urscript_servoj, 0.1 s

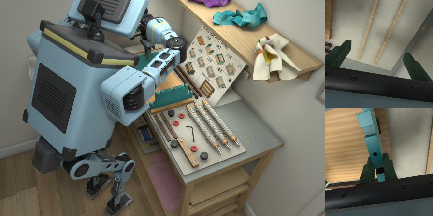R joints 124 -2 -93 73 -84 94 -79, 504 62 130, -4 -8 -100, 43 90 -9, 18. L joints 128 30 -93 71 -84 93 -157, 624 216 171, 0 0 -100, 29 96 0, 110. Torso joints 368. Base. Camera -424 -800 992, 55 44 -71, 65 -76 3
servoj([2.1666, -0.0356, -1.6160, 1.2714, -1.4727, 1.6339, -1.3856]) # right
rq_move(214) # right
servoj([2.2348, 0.5249, -1.6296, 1.2334, -1.4587, 1.6231, -2.7329]) # left
rq_move(1) # left
set_torso([0.368])
set_base([0.000, 0.000, 0.0000])

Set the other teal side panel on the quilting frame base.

servoj([2.1616, -0.0445, -1.6196, 1.2533, -1.4775, 1.6303, -1.3950]) # right
rq_move(254) # right
servoj([2.2349, 0.5254, -1.6295, 1.2344, -1.4586, 1.6229, -2.7323]) # left
set_base([0.000, 0.000, -0.0002])
